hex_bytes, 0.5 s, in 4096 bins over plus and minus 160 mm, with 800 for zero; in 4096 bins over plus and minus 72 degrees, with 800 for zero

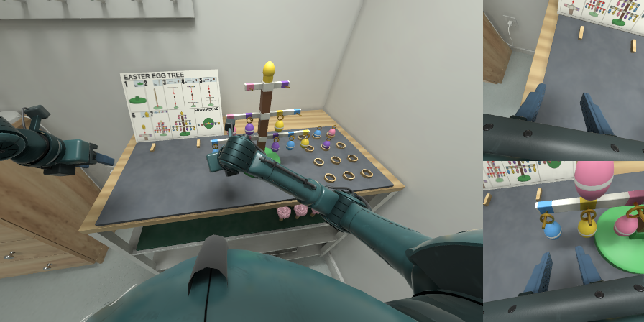R -58 368 375, -24 73 64, 94 1 35, 38. L -399 314 315, -8 82 56, 99 0 13, 56. Base. Camera 1340, 0 70 72, 100 0 0

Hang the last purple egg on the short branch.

681CF876A7EA82980BA7B8008008008008008007DB800800800
